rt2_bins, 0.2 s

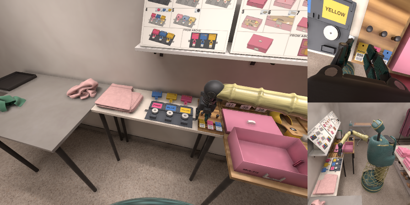R 694 -254 69, 21 -4 -98, -19 -98 0, 41. Base. Camera 135 4 633, 76 5 -64, 6 -100 0

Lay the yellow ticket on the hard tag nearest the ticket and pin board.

0 124 120 121 128 124 127 162 128 128 128
